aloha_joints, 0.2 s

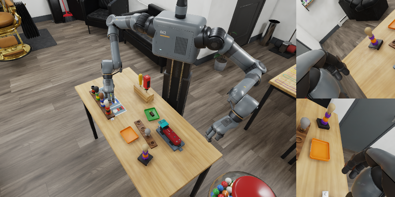R joints -35 75 -11 131 43 -29 12, 368 -319 184, -1 1 -100, 87 49 -1, 58, tips 16 9 124, 27 84 125, 6 84 125, -13 41 66. L joints -12 61 8 119 77 -65 -24, 470 370 289, 0 0 -100, -76 65 0, 58, tips 17 -10 124, 27 -84 125, 6 -85 125, -13 -40 66. Torso joints 834. Base. Camera 1108 282 1064, -66 -29 -69, -42 91 1
[-0.217, 1.058, 0.136, 2.085, 1.341, -1.128, -0.416, 0.61, 0.017, -0.010, 0.124, 0.027, -0.084, 0.125, 0.006, -0.085, 0.125, -0.013, -0.040, 0.066, -0.614, 1.312, -0.198, 2.284, 0.743, -0.499, 0.217, 0.61, 0.016, 0.009, 0.124, 0.027, 0.084, 0.125, 0.006, 0.084, 0.125, -0.013, 0.041, 0.066, 0.834, 0.000, 0.000, 0.000]

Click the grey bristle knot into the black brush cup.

[-0.216, 1.058, 0.135, 2.083, 1.342, -1.128, -0.417, 0.61, 0.017, -0.010, 0.124, 0.027, -0.084, 0.125, 0.006, -0.085, 0.125, -0.013, -0.040, 0.066, -0.337, 1.350, -0.433, 2.295, 0.846, -0.535, 0.076, 0.61, 0.016, 0.008, 0.123, 0.027, 0.084, 0.125, 0.006, 0.085, 0.125, -0.013, 0.041, 0.067, 0.834, 0.000, 0.000, 0.000]
